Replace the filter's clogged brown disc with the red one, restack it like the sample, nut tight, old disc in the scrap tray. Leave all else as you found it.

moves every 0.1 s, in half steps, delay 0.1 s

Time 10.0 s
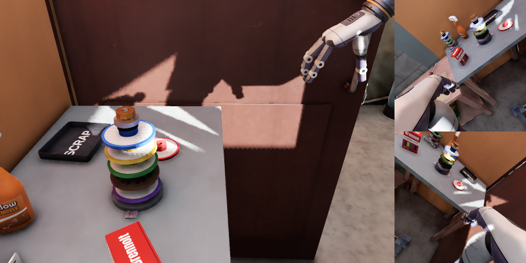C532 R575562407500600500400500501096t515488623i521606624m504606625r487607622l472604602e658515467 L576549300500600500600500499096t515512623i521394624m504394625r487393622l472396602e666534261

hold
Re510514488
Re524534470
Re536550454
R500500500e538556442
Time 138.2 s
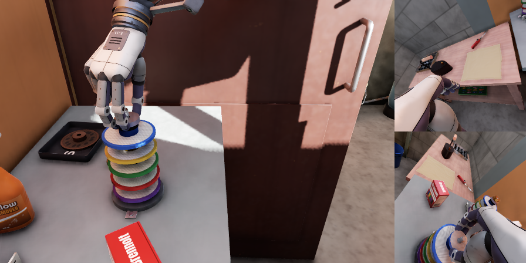C532 R470560359499600498466498406033t516524624i524571625m506573625r490543556l478542551e534499441 L563549245500600500584500554096t515512623i521394624m504394625r487393622l472396602e660534262

Rt500510498i499496500m500494499
R500500500500498500500t500500499i500499500m500499500
Rt500498500i500502500m500502500
R500496500500500500500t500496500i500504500m500504500
R500478500500502500500t500490500i500509500m500509500r500499502l500499501
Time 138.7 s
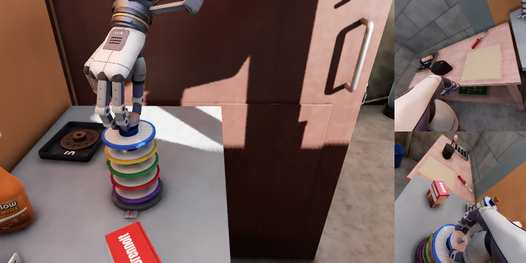C532 R470560359499600498467498406036t516522624i524572625m506574626r490543556l478542551e534499440 L563549245500600500584500554096t515512623i521394624m504394625r487393622l472396602e660534262

R500456500t500497500i500502500m500502500
R498446502i500498500m500497500r500498506l501498505
R492450508500502500500r500499504l501499504
R480466524500506500500t499502500
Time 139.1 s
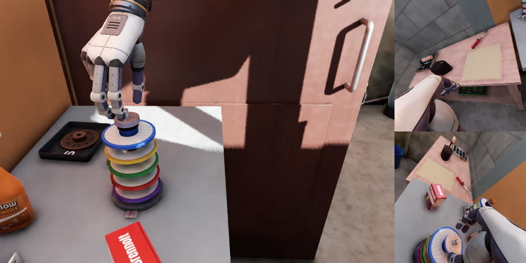C532 R470553359499600498466498406045t516517624i524577625m506578626r490542558l478541553e533496442 L563549245500600500584500554096t515512623i521394624m504394625r487393622l472396602e660534262

R468484542500508500500m501499500r500500502l501498503
R452500562500512498500r500500502
R439512576500516498500r500500502l501499503
R437534578500520500500r500500502
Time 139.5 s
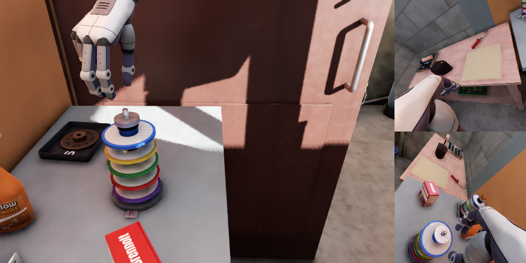C532 R464548367499600498461498408040t515519624i524574625m506575626r490541562l479538557e533493445 L564549245500600500584500554096t515512623i521394624m504394625r487393622l472396602e660534262

R443558570500522502500r500500502
R460582550500522500500l500501501
R476598530500522500500r500499501
R490610512502520500500r500499501e506544470
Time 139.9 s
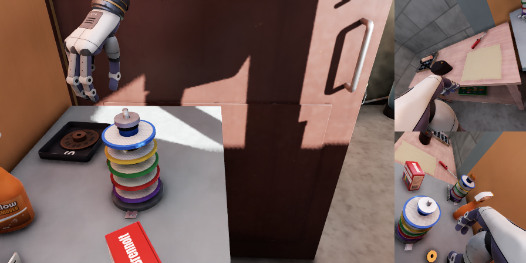C532 R453558381499600498448497415040t515519624i524574625m507575626r490541565l479539559e534496443 L563549245500600500584500554096t515512623i521394624m504394625r487393622l472396602e660534262

R498614504502518502500
R500610500500516502500
R502606500500516502500
R502584498502514500500
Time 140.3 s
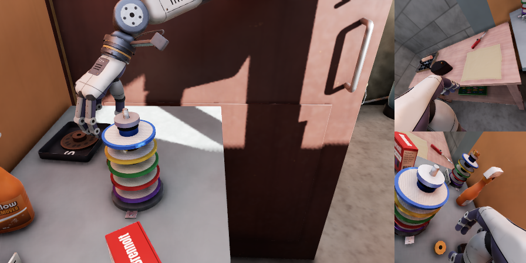C532 R452581382499600498437498422040t515519624i524574625m507575626r490540566l479539559e535506436 L563549245500600500584500554096t515512623i521394624m504394625r487393622l472396602e660534262

R500560498502510500500
R500532500
hold
hold
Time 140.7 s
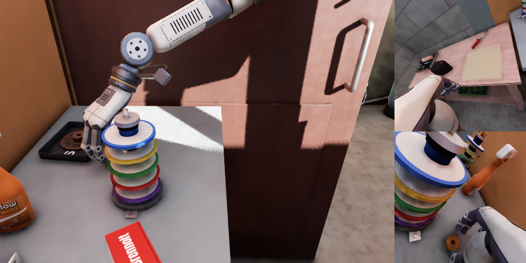C532 R452594382499600498432498427040t515519624i524574625m507575626r490540566l479539559e536512429 L563549245500600500584500554096t515512623i521394624m504394625r487393622l472396602e660534262

hold
R500510500
R502522500
R502526498
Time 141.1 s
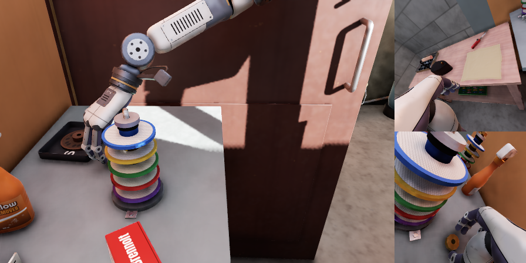C532 R452595383499600499432498427040t515519624i524574625m507575626r490540566l479539559e536513429 L564549245500600500584500554096t515512623i521394624m504394625r487393622l472396602e660534262

R500522500500498500500t500506500i500495500m500494500
R498514500t500510500
R500506500500500500500t500504500i500495500m500494500
Rt500504500i500495500m500494500
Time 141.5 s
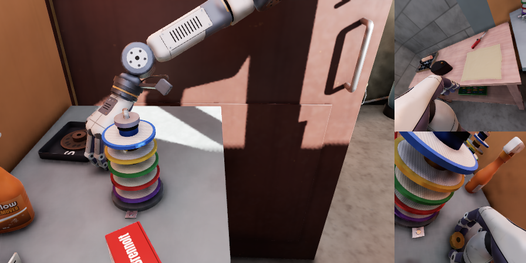C532 R452599382499600499433498426032t515524624i524571625m507571626r490540566l479539559e536515425 L563549245500600500584500554096t515512623i521394624m504394625r487393622l472396602e660534262

Rt500500499i500499500m500499500
Rt502517495i499492498m499493497r500500499l500500499
Rt504532488i498486495m499486493r500500497l500500497
Rt504538484i498482494m499482492l501500497
